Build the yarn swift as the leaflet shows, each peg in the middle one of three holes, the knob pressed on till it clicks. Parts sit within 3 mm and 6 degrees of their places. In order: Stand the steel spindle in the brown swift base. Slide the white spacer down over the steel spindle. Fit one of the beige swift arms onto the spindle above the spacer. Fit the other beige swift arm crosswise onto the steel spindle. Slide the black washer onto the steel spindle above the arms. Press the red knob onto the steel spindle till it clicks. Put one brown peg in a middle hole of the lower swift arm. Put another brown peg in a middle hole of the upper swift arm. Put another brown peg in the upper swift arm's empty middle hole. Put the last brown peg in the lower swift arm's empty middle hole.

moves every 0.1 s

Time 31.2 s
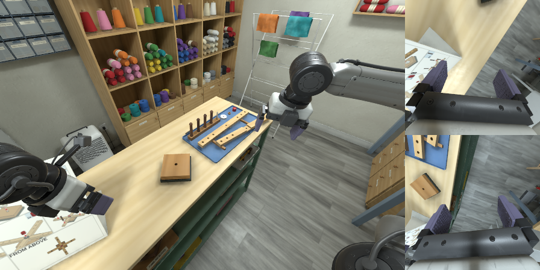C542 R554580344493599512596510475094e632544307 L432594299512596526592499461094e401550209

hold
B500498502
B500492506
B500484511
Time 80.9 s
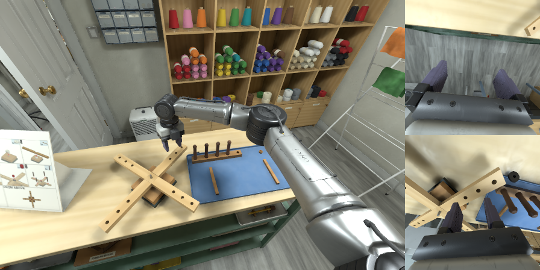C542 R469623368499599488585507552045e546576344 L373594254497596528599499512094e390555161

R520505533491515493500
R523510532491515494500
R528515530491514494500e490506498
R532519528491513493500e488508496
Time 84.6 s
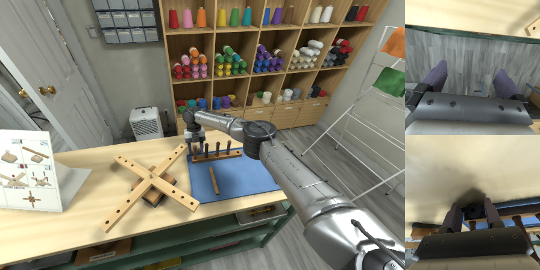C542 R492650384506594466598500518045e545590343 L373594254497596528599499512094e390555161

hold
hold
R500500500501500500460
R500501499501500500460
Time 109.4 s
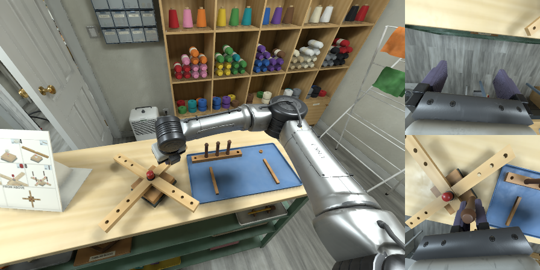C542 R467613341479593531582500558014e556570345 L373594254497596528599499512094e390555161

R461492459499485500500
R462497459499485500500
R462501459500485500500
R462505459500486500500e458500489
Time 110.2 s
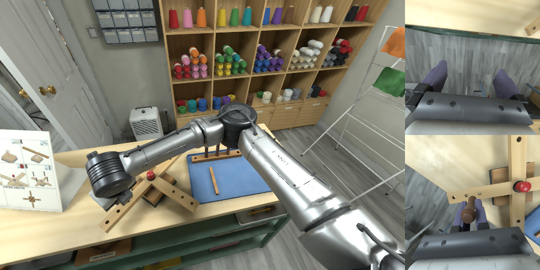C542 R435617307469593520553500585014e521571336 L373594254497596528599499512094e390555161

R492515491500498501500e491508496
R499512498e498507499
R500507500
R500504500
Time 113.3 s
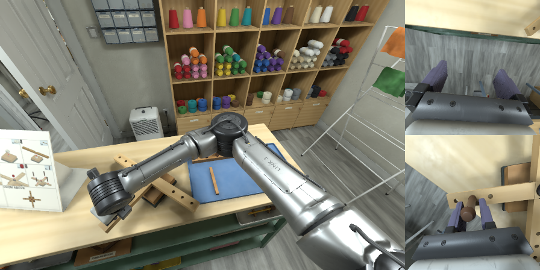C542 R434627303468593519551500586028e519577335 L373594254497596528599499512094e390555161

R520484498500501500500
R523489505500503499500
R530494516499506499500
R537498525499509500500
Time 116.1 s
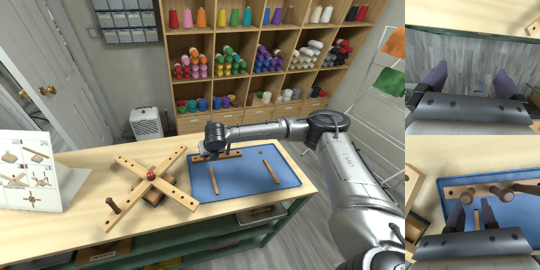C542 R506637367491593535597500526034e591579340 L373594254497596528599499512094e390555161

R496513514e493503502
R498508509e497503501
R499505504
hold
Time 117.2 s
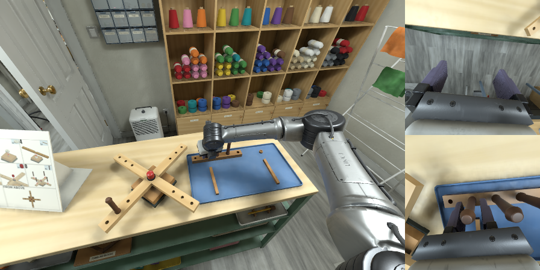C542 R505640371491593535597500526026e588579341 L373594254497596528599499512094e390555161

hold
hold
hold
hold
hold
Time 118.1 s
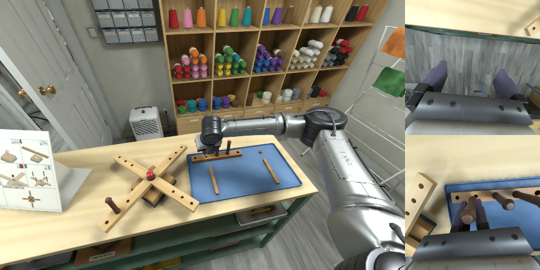C542 R502631370490593535596500528014e588577341 L373594254498596528599499512094e390555161

R466477495500495500500
R456475493500493500500
R451477491500491500500
R449479491500490500500e455491505
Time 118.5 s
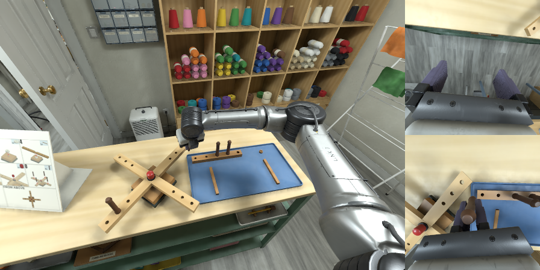C542 R483621367486593533592500538014e573574344 L373594254497596528599499512094e390555161

R448482491500490500500e454491503
R448485491500489500500e455492500 Le500501500
R447489490500489501500e455493497
R448491490500489501500 Le500503501
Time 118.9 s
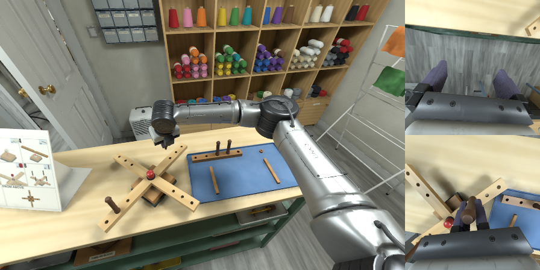C542 R461614364481593530584500554014e554570347 L375594255497596528599499513094e392555162

R446493490501489500500e452497492
R445498490501490500500
R446504490500491500500
R448505490500491501500
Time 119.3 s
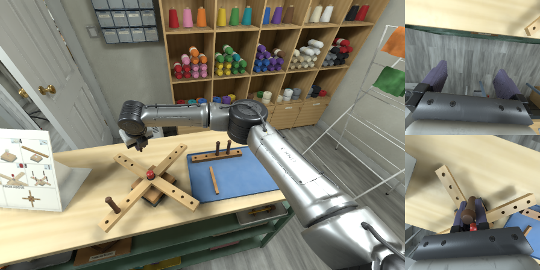C542 R436614358477593527576500565014e530570340 L373594254497596528599499512094e390555161

R452509492500492501500
R459512493500494501500
R475515495
R490515498501499500500
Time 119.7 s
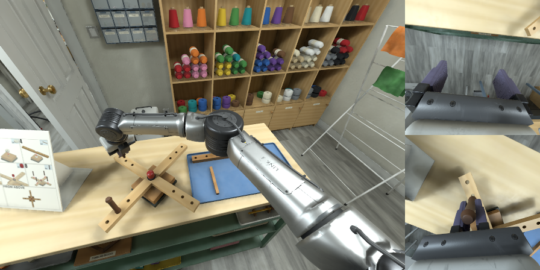C542 R421619356474593525571500571014e514574332 L373593254497596528599499512094e390555161

R498511501
R500508501
hold
R501502500
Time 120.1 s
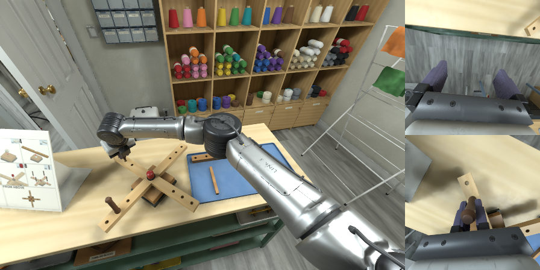C542 R420622356474593526570500571014e513576332 L373594254497596528599499512094e390555161

hold
R500501501
hold
hold
hold
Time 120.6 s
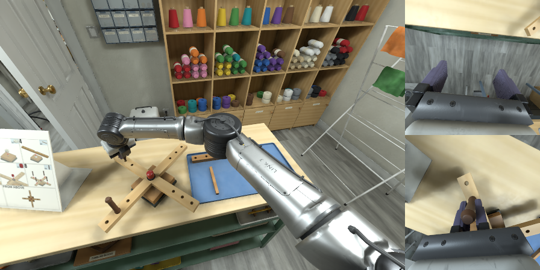C542 R420622356474593526571500571014e513576332 L373594254497596528599499512094e390555161

R499503499
R499506499
R499508499
R500508500
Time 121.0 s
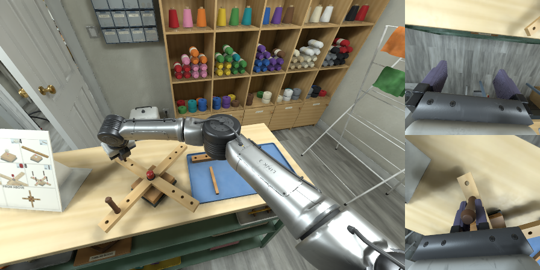C542 R420624356474593526571500571014e513577332 L373594254497596528599499512094e390555161

R500508500
R500508500
R500506500
R500503501
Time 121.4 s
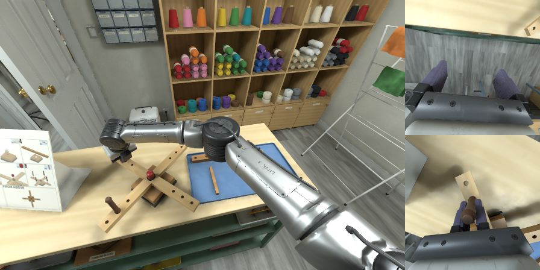C542 R420628355474593526571500571014e512579331 L373594254497596528599499512094e390555161

hold
R500500500
hold
hold
R500500500500500500514
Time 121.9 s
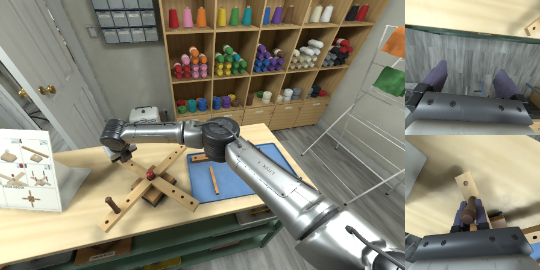C542 R420628356474593526571500571014e512579331 L373594254497596528599499512094e390555161

hold
hold
hold
hold
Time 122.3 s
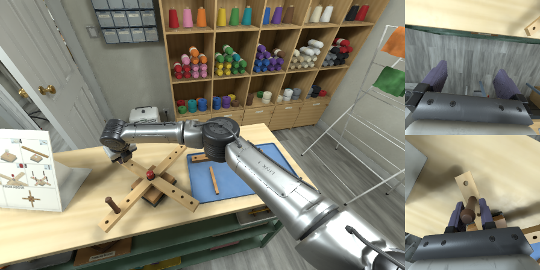C542 R420628356474593526571500571028e512579331 L373594254497596528599499512094e390555161

hold
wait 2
R506491494500500500506e509490505
R513483489 Le500498500
R521484491500501500500
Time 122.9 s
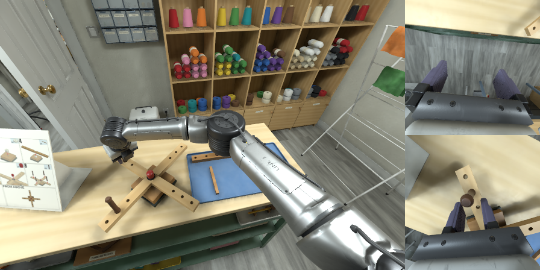C542 R424623353474593526571500571034e516575334 L373593254497596528599499512094e390555161

R528490494499503500500
R539496497499505500500
R548497501500506500500
R554500504500507499500
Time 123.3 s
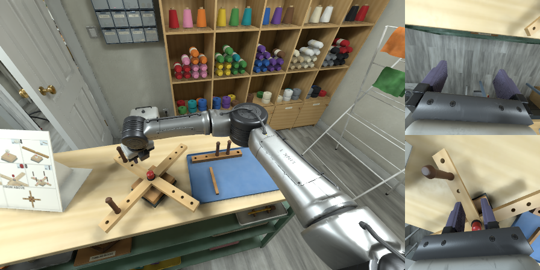C542 R442621352476593528576500565034e532573340 L373594254498596528599499512094e390555161

R555502505499508499500
R554503505499510500500
R554503505500510500500
R555504506500510499500
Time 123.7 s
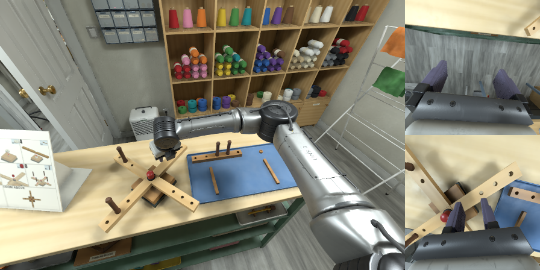C542 R466622354480593531584500554034e554573345 L373594254498596528599499512094e390555161

R555505507499510499500
R554505507499510500500
R554505507500510500500
R554506507500510499500
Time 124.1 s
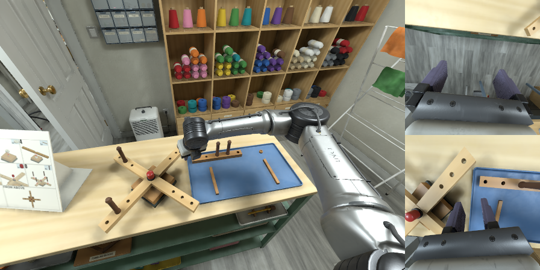C542 R490625357485593533592500540034e576575344 L373594254498596528599499512094e390555161

R553506508500509499500
R553507509500508500500
R552508510500508500500
R545509510500507499500
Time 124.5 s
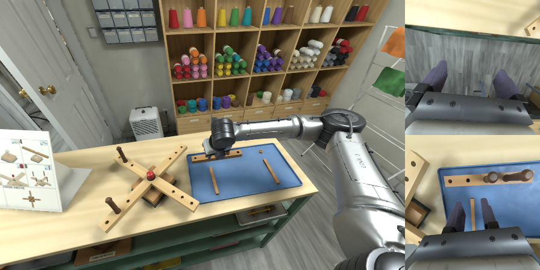C542 R513628361490593535596500528034e597576338 L373594254498596528599499512094e390555161

R534509511500505499500
R518510510
R505509509
R499506506
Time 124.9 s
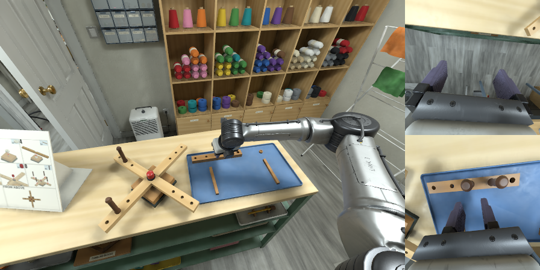C542 R520632365491593535597500525034e604577335 L373594254497596528599499512094e390555161

R499503503
hold
hold
hold
R498507508
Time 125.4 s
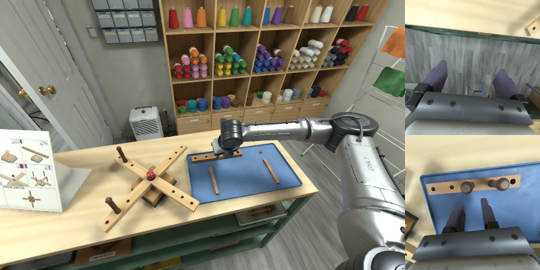C542 R520632365491593535597499525034e603577335 L373594254497596528599499512094e390555161

R497515515e492501504
R496517516e492501504
R496513513500500501500e491501504
R498509509
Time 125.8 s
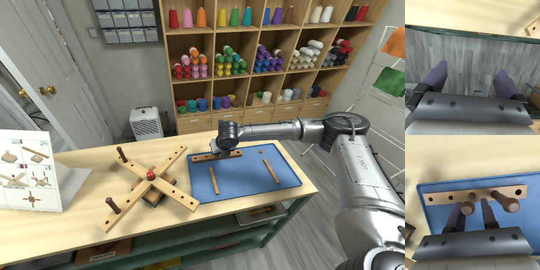C542 R518638371491593535597500525034e600578337 L373594254497596528599499512094e390555161

R500504505
R500501501
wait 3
R500500500500500500466
hold
hold
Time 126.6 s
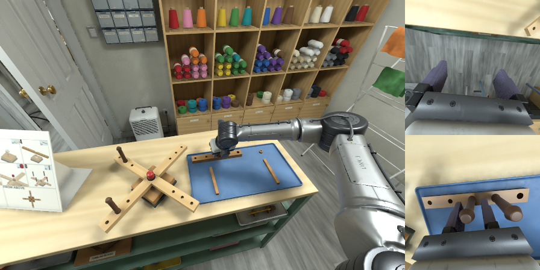C542 R518640373491593535597500525034e600578337 L373594254497596528599499512094e390555161

hold
hold
hold
hold
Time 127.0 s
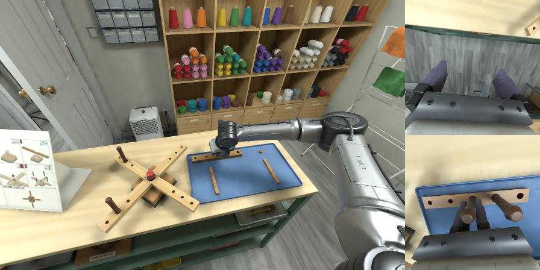C542 R518640373491593535597500525015e600578337 L373594254497596528599499512094e390555161

hold
hold
hold
R500489500
R500478499
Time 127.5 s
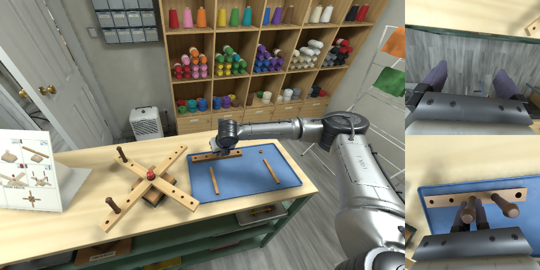C542 R518637373491593535597500525014e600578337 L373594254497596528599499512094e390555161

R496475494500499500500
R491480486500498500500
R484482474500496500500
R478483464500494500500
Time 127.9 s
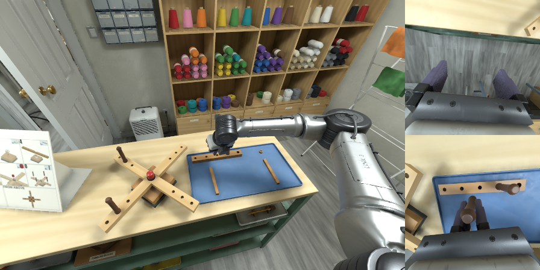C542 R513627364489593535596500530014e599576337 L373594254497596528599499512094e390555161

R475484459500493500500
R474486458499493500500
R474487457499492500500e475493507
R474488457500491500500
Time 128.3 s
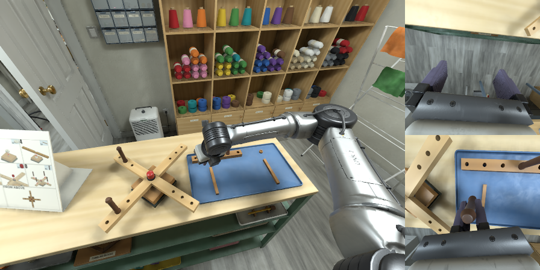C542 R502621346485593533591500541014e591574340 L373594254497596528599499512094e390555161

R474489457500491500500
R474491456499492500500
R474493456499493500500
R474495457500493500500
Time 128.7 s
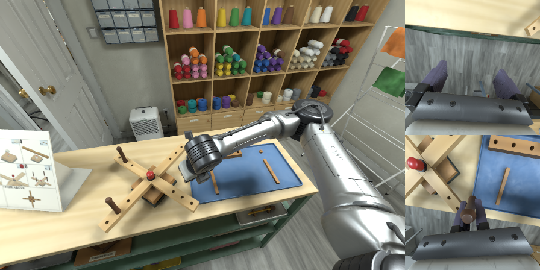C542 R490617326481593531586500551014e576572344 L373594254497596528599499512094e390555161

R478499463500494500500e461494503
R483504471500496500500e469496502
R490508484e481503501
R496511494
